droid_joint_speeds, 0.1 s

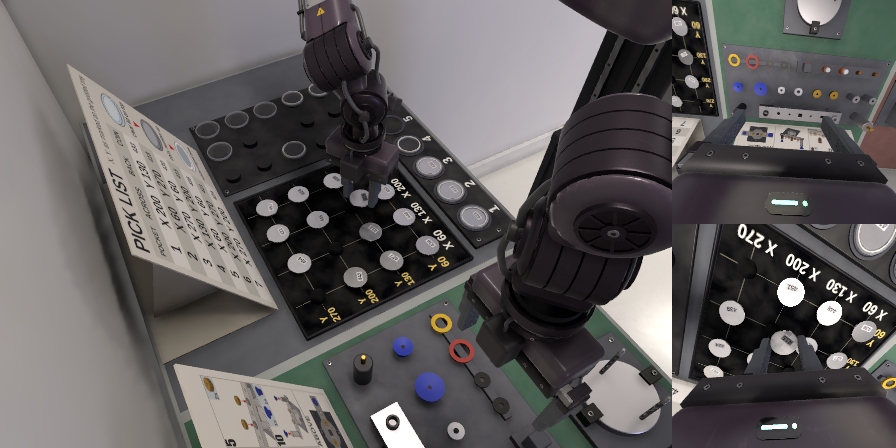R joints 60 36 -102 101 -64 -30 119, 349 -121 61, 1 0 -100, -52 85 0, 38. L joints 101 62 -117 113 -72 -2 139, 417 286 237, 0 0 -100, 0 100 0, 110. Torso joints 945. Base. Camera 658 396 742, -28 -55 -79, -88 47 -2

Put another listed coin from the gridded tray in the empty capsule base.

[-0.16, 0.59, -0.20, 0.65, 0.27, -0.36, -0.33, 0.70, 0.00, 0.00, 0.00, 0.00, 0.00, 0.00, 0.00, 0.00, 0.000, 0.000, 0.000, 0.00]
